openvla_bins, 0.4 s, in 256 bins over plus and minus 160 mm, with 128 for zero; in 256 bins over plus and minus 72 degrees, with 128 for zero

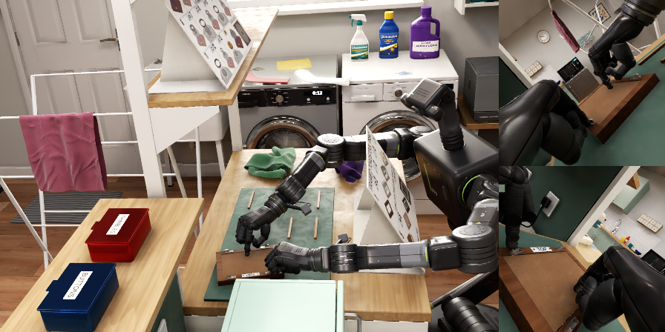R -4 247 1669, -29 95 11, -74 -16 -65, 0, tips 22 44 81, 17 49 125, 6 43 75, -10 40 66, -23 39 60. L 66 281 1571, -49 64 59, 77 64 -5, 0, tips 21 -44 80, 17 -47 124, 6 -43 74, -10 -40 66, -22 -39 60. Base. Camera 975, -9 -90 -43

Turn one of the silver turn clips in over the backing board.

128 128 129 128 128 128 0 128 128 128 128 128 128 128 128 128 128 128 128 128 128 128 120 123 140 128 128 128 0 128 128 128 128 128 128 128 128 128 128 128 128 128 128 128 128 128 128
